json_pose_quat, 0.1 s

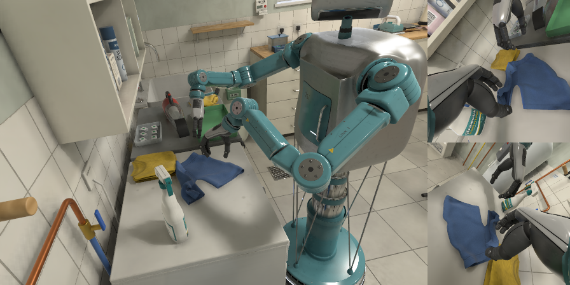R 545 -164 1015, 15 -2 -99, 20 98 1, 50, tips 15 14 124, 21 80 125, 4 80 125. L 496 19 1013, 5 1 -100, -88 47 -4, 50, tips 15 -14 125, 21 -79 126, 4 -80 126. Base. Camera 578 795 1555, -8 -84 -53, -98 16 -10
{"right": {"position": [0.545, -0.164, 1.015], "rotation": [0.077, 0.101, 0.992, -0.001], "gripper": 0.050, "thumb": [0.015, 0.014, 0.124], "index": [0.021, 0.080, 0.125], "middle": [0.004, 0.080, 0.125]}, "left": {"position": [0.496, 0.019, 1.013], "rotation": [0.025, -0.516, 0.856, -0.007], "gripper": 0.050, "thumb": [0.015, -0.014, 0.125], "index": [0.021, -0.079, 0.126], "middle": [0.004, -0.080, 0.126]}, "base": [0.000, 0.000, 0.000]}

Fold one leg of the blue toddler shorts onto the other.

{"right": {"position": [0.530, -0.184, 1.027], "rotation": [0.041, 0.131, 0.990, -0.005], "thumb": [0.015, 0.014, 0.125]}, "left": {"position": [0.455, 0.016, 1.026], "rotation": [0.013, -0.546, 0.838, 0.000], "thumb": [0.015, -0.015, 0.125], "middle": [0.004, -0.080, 0.125]}}
